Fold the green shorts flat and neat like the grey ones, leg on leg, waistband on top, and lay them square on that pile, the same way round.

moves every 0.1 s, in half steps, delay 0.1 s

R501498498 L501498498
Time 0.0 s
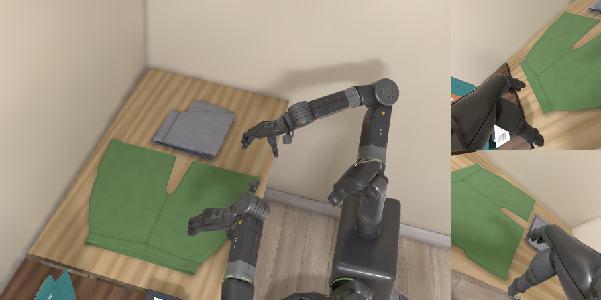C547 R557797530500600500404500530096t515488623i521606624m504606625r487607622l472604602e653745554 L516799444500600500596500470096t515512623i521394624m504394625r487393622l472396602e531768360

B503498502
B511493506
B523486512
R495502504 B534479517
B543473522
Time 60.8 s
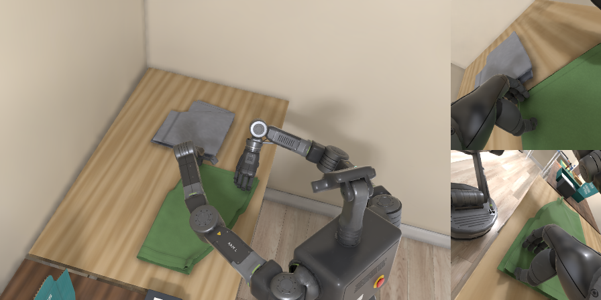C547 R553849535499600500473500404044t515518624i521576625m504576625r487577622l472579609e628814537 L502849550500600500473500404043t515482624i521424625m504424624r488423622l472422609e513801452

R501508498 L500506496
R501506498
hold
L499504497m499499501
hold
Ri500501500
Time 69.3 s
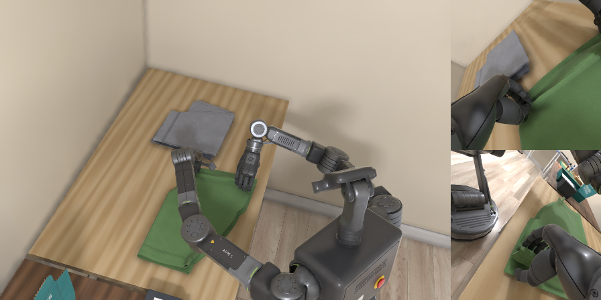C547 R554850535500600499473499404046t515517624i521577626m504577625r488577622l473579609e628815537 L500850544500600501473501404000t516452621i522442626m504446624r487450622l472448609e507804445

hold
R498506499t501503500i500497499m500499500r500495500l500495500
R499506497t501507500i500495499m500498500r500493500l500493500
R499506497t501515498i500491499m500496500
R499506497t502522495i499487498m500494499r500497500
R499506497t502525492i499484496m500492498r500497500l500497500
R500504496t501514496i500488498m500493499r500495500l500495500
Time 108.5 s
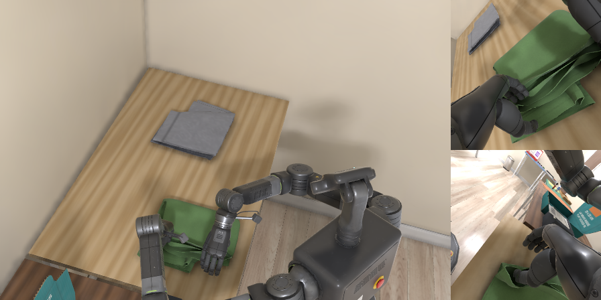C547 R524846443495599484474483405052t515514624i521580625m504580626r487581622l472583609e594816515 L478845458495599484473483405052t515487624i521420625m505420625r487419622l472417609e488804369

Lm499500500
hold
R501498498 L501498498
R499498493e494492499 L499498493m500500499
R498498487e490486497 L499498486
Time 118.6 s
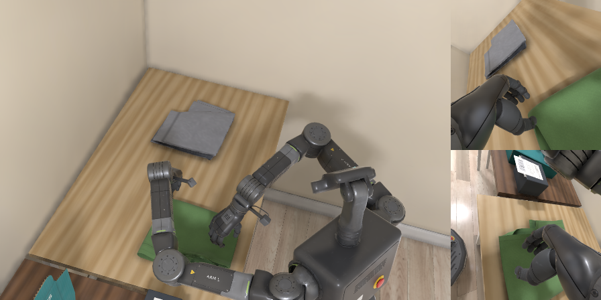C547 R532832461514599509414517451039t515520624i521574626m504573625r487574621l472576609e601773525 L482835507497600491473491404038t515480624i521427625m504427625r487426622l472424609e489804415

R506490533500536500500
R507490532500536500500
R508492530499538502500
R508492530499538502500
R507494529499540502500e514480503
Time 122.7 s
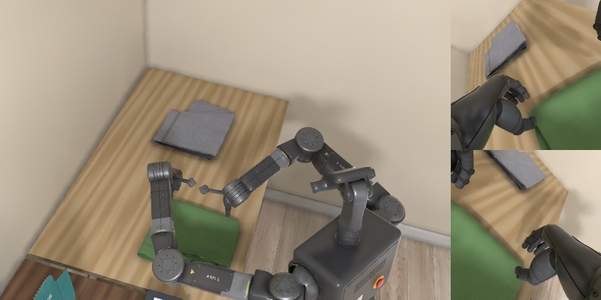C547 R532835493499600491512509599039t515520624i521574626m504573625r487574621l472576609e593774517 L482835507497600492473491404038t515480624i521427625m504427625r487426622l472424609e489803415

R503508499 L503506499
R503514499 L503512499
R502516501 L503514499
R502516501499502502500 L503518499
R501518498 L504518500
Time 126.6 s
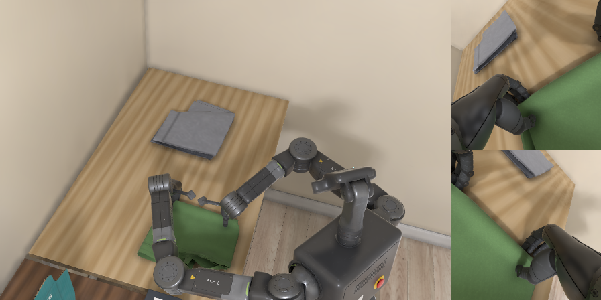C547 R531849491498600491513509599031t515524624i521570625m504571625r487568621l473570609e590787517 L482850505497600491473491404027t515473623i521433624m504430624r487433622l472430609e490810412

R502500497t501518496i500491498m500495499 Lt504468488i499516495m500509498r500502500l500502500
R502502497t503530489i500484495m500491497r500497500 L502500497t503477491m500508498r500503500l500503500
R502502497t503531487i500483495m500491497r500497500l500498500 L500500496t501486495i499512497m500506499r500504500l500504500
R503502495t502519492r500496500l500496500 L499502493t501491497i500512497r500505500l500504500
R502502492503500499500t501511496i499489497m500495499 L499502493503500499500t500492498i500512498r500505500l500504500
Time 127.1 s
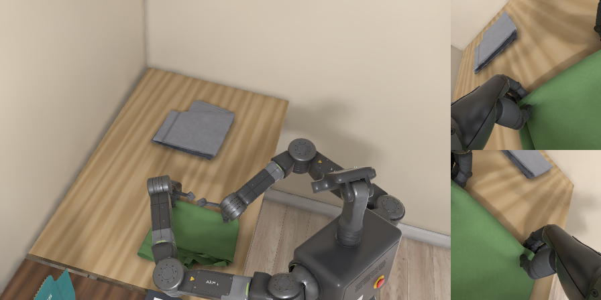C547 R531849490498600492514508599004t517545618i521563624m504564623r487564622l472566609e590787516 L483850505498600492473492404005t517457619i520437624m504436624r487436622l472435609e489810411

Rt500508497i499489497r500497500l500497500 L499502493t500495499i500510498m500505499l500504500
R501502494t500509497i499488497r500497500l500497500 L498502492r501504499
R501502494t500507498i500489497m501495499 Lt500496500m500504500r501504499l500503500
Rt500505499i500490498m501496500r500497500l500498500 L498504495t499499500i500507498
R503502495t499503500i500491498 Lt499501501i500506499m500502500r500504499
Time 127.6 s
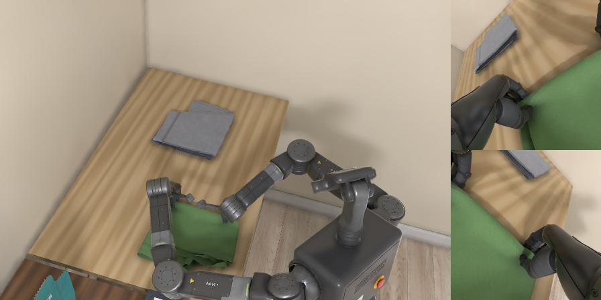C547 R531849489498600493514507599004t517544620i521563625m504563624r487561622l473562609e589787515 L482850504498600493473493404006t517458621i521438625m504438625r488439622l472440609e489811410

Rt499500500i499492498l500498500 Lt499503501i500505499
Rt498498501i499494498m500497499r501497500 Lt498504502i500504500
Rt498496502i500495499m500498500 Lt498505502r500503500l501501500
Rt498495502i500496499m500499500l500499500 Lt498505502i500503499m500501500
Rt498494503i500497500 Lr500503500l500501500
Rt498494502 Lt498505502l500501500
Rt498494502i500498499 Li500502500
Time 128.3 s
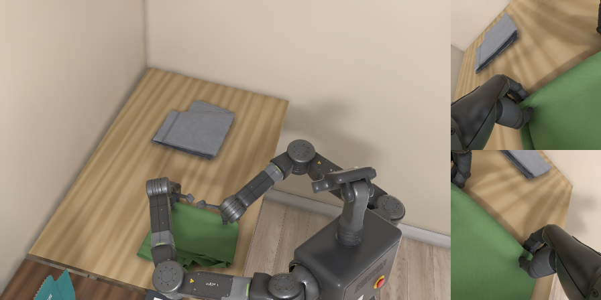C547 R531849489498600493514507599008t517540622i521563626m504563625r488558622l473559609e589787515 L482849504498600493473493404009t517462622i521439625m504438625r487442623l472442609e489811410

Ri500497499r500499499l500499500
L500506496t499505501
R503504495t498494502i500498500r500501500l500502500 L499504493500500500500i500501500r500499499l500498500
R504504493501500498500t498493502i500499500r500502500 Lt499503501i500503499
R503502490t499501500i500495498m500498499r500499500l500499500 L499504493t499498500i499505498m500502499r501502499l500501500
Rt500512496i499489496m500495498l500498500 L499504493t500489497i499510497m500504499
R502504492t502523490i499483494m500492497 L499504493502500501500t501479492i499515495m501507497
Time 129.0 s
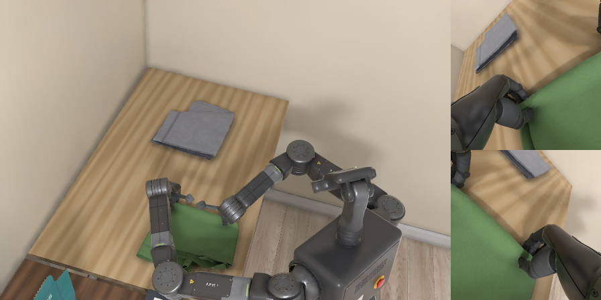C547 R531849489499600493514507599008t517539622i521562626m504562625r488559622l473560609e588787514 L482849503498600494473493404008t516462623i521439625m504438625r487441622l473441609e489811409

R504504493t503531483i499478491m500489496 L499502493t503469483i499521491m501510495
R504502493503500499500t504531482i499477490 L498504492t504468482i499523490m501511495r500504499
R502502492t503530482i498476490m500488495r500498500l500499500 L498504492501500498500t504467481i498524489m500511495l500501500
Rr500497499l500498500 Lt504468481i499525489m500511495
R501504494t503530482i497475489m501487495 L498502495t504467480m500512495r500503500l500501500
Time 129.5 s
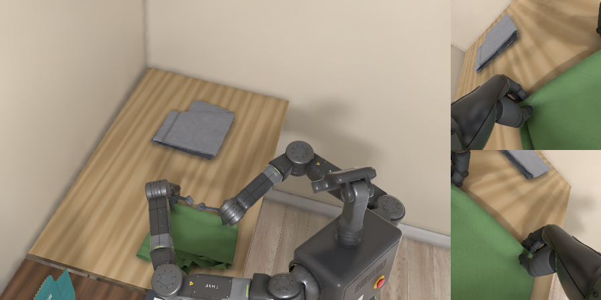C547 R531849487499600495514505599002t518545621i522561625m504561625r488558622l473558609e587787513 L482849502498600495472495404003t517458622i521439626m504440624r487443622l473443609e489811407

R505502496r500497499 L500502496i495525489r500503500l500501500
Ri501474489l500499500 L500504496l500501500
R503504499t502530482r500497500 Lt503466480i497526488r500503499l500501500
Rm500486494 Li498527488m502512495l500501500
Rl500499500
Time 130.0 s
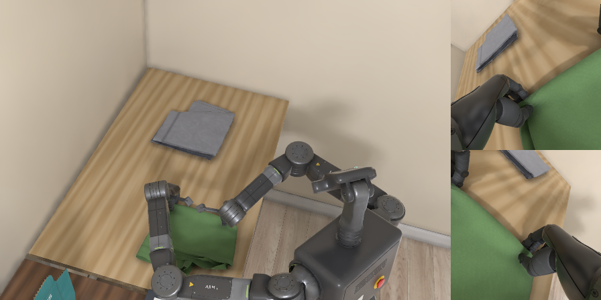C547 R531850487499600495514505599001t520545621i525561626m505561626r487555622l473556609e587787513 L482849501499600495472495404002t517457622i521439626m503441625r487445622l472445609e489811407

Rt501531481i495474488 Lr501503499l500501500
hold
Ri496473488
R504502498
Rr500498499
hold
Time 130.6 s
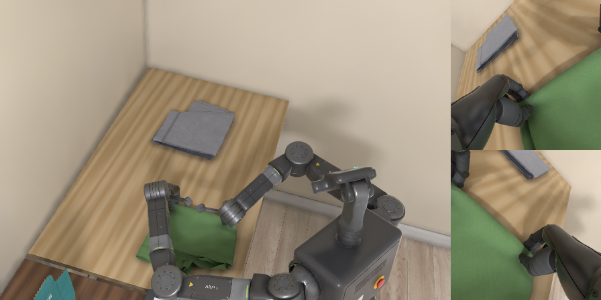C547 R530849487499600495514505599000t519546621i522562626m505560626r487554622l473555609e587787513 L481849501499600495472495404002t518457622i522439626m505441625r487445622l472446609e489811407

Rl500499500
L501502498
R504496498 L501496498
R504490498 L501490498
R503480499501498498500 L501480498502500501500t503466479
R503474499503498499500i498472488 L501472498
R504468498 L503466499
R505468498 L503466499502498501500m500512494
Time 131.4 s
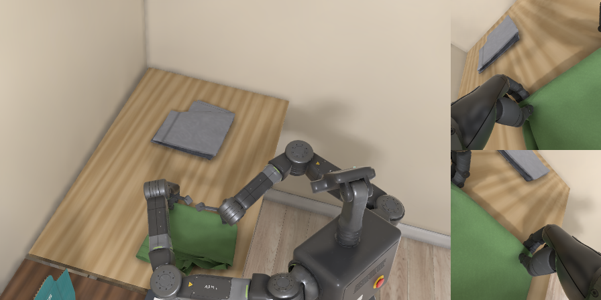C547 R530846487500600496513504599000t519546621i521562626m505560626r487554622l473554609e587785513 L481846501499600496472496404002t518457622i522439626m505442625r487446622l472446609e488810406

R504466500503500499500t502531481m500487494 L503466499503498499500
R503466499 L501466498
R502464497 L501462498503500499500
R502466497503502499500 L501462498
R504464498t502532480r500498500 L502464497
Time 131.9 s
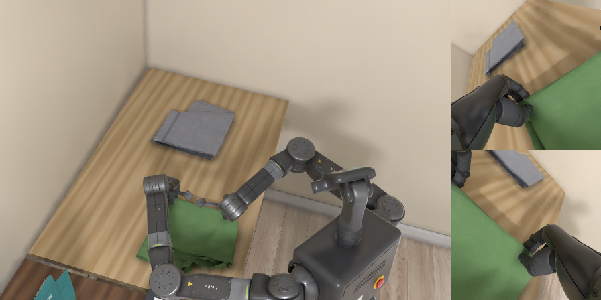C547 R530838486500600497513503599000t519546621i521562626m504559626r487553622l473554609e587781512 L481838501499600497473497404002t518457622i522439626m504442625r487446622l472446609e488807406

R502466497e497466489 L502466497503500499500
R502468497502500501500e500460491 L500468496
R502470497i499471487e500462488 L500470496
R502474497 L501472498i497528488
R504478498501500498500 L501476498502500501500
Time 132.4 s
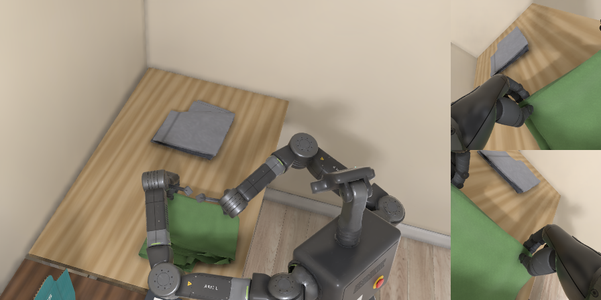C547 R530830486500600499513501599000t519546621i521562626m504559626r487552622l473554609e587774510 L481830500500600499473499404002t518457622i522439626m504442625r487446622l472446609e487805406

R504488498
R503492499 L501494498t503465479m501512494r500502500l500501500
hold
hold
R504498500 Li498528487m501513494
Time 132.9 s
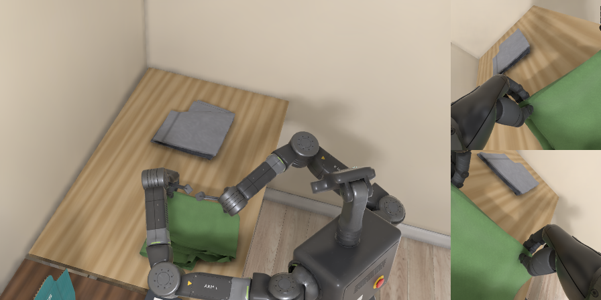C547 R530828485501600500513500599000t519546621i521562627m504559626r487552622l473554609e587772509 L481828500499600500473500404002t518458622i522439627m504442625r487447622l472447609e487804406

R504496500502500501500 L503494499501500498500r500502499
R503488502503498502500 L503486499503498499500
R503480502504498500500 L501480498504498498500
R505476503504498500500 L503476499505498498500
R505476503504498500500 L503476499505498498500
R504474505506498501500e504474493 L503472499507496499500
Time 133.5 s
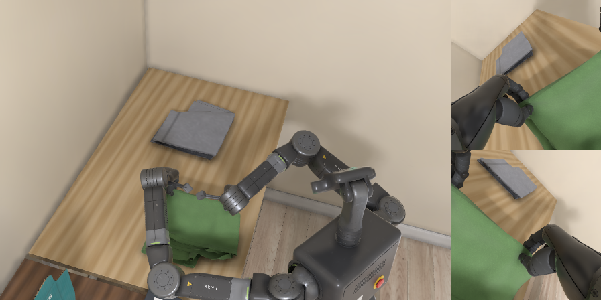C547 R530824486500600503512497599000t519546621i521562627m504559626r487552622l473554609e587770509 L481824500501600503474503404002t518458622i521439626m504442625r487448622l472447609e487803405

R504472505507498499500e504466489 L503470499507496499500
R504470505507496499500e507460488 L504470498505494498500
R505470507507496499500e508468493 L502470497506494497500
R506468510509494500500m500486493e507476495 L502468497508494498500
R506466510509494500500e508480498 L503466499508494498500
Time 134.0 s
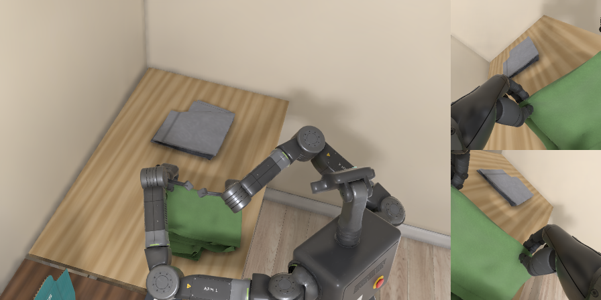C547 R531817488501600510508490599000t519546621i521562627m504559626r487552622l473554609e589761507 L481817499503599510479510403002t518458622i521439626m504442625r487448622l472447609e486802403

R507466508506494501500e508480498 L503466499507494499500
R506466510507494499500 L504464498507492499500e497488489
R507466511507492499500m502487494 L504464498507492499500
R507462511509490500500 L504462498508492498500
R506464513509490500500 L505464498508492498500
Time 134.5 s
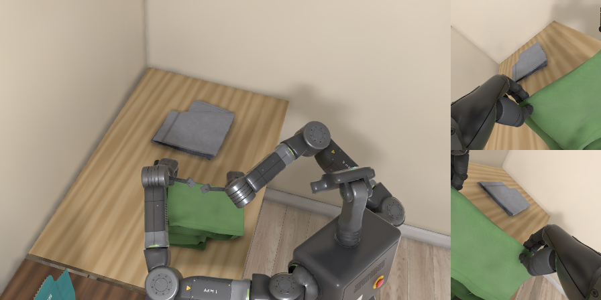C547 R531809491500599516502484599000t519546621i520562627m503559626r487552622l473554609e591756507 L481809499503599516484516403002t518458622i521439626m504442625r487448622l472447609e485799401

R507462516509492500500l500499500 L504462498509490500500
R507462516509492500500 L504460498509490500500
R507458516509490500500 L504458498510488499500i499529487
R508456518509488500500 L504456498510488499500
R509456521509486500500 L506456497509486500500
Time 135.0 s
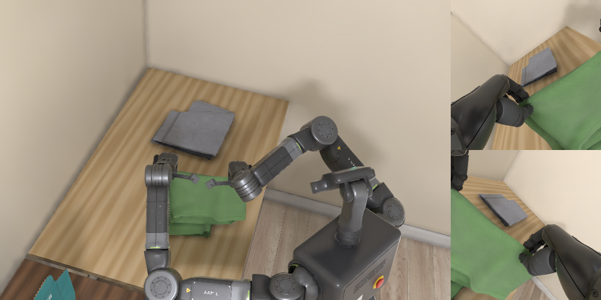C547 R532800495498597523494477597000t519546621i520562627m503559626r487552622l473553609e596751508 L482800499502597524494524403002t518458622i521439627m504442625r487448622l472447609e485798398

R508458523510484503500 L506456497509484500500t504464478
R508456527510484503500e535468508 L506454497509484500500
R508456527510484503500e538464506 L506456497509484500500
R508456527508482502500e538472510 L508456498509482500500
R507460529508482502500e536484518 L508460498509480500500
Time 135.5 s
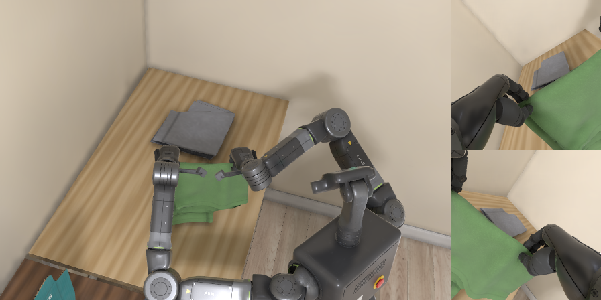C547 R533788502492595531479468592000t519547621i520562627m503559626r487552622l473553609e606742511 L483788499498595532508532406002t517457622i520439627m504442625r487447622l472447609e484794396

R506462533508482502500e538488522 L510464499508480502500
R506466533508480502500 L510466499506480501500
R506470533506480501500 L512470500506482501500
R506474533505480503500 L512472502506482501500
R507476536505482503500 L512476502505480503500
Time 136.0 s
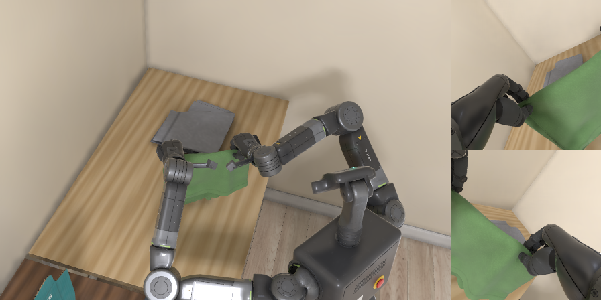C547 R533781510486593534465463586000t520547621i520562627m503559626r487552622l473553609e614740516 L484781499492593537522538410002t517457622i520439627m504442625r487447622l472447609e484791396

R507478536505482503500 L514476503503480502500
R504478537502480504500 L515478502503480502500l500501500
R504480537502480504500m502487494 L516478504503480502500
R505480540503480502500 L518480505503480502500
R504480541505480503500 L518480508503480502500e503480520
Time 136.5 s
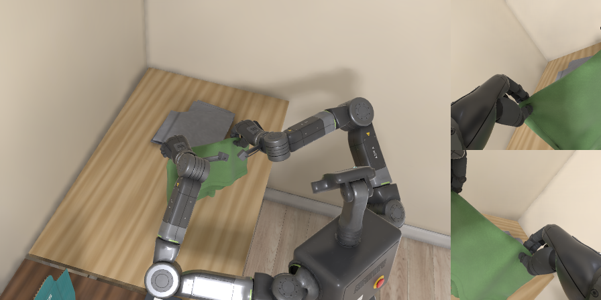C547 R534776520478591534452459578000t520547621i520563627m504559626r487552622l473553609e624742523 L487776500484591538537541417002t517457622i520439627m504442625r487447622l472448609e485788399

R502480540502480504500e540512523 L518480508503478502500
R503482539502480504500 L518482508502478504500
R502480540502480504500 L521482507502480504500
R502486540502480504500 L520484509503480502500
R501486542502480504500 L519486511502480501500
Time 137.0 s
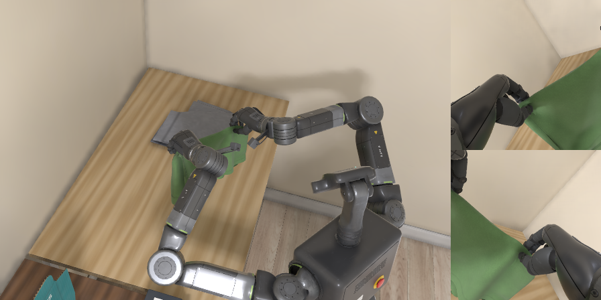C547 R533772530471590532440456567000t521547621i520563627m504558626r487552622l473553609e635746529 L491772502476590537550544426002t517457622i520439627m504442625r487447622l472448609e486783405

R501486539501480503500 L519488511501480503500
R499486538501482503500 L521488512501480503500
R500488537501482503500 L521488512502482501500
R500490537501482503500 L519488511502482501500
R498492536501482503500m500487494 L520492509501482503500
